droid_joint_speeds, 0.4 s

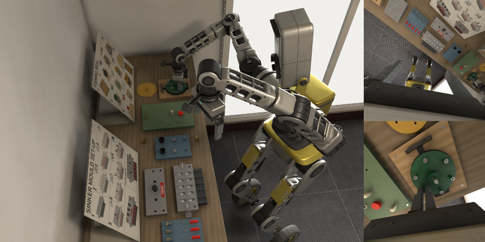R joints 71 113 -91 109 -89 70 -146, 223 -547 868, 0 0 -100, -63 -78 0, 6. L joints 143 -5 -125 35 -30 115 -144, 446 40 1303, 0 0 -100, 0 -100 0, 110. Torso joints 389. Base. Camera 861 649 2166, -31 -58 -76, -86 50 -3

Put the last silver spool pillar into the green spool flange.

[0.00, 0.00, 0.00, 0.00, 0.00, 0.00, 0.00, 0.85, 0.00, 0.00, 0.00, 0.00, 0.00, 0.00, 0.00, 0.00, 0.000, 0.000, 0.000, 0.000]
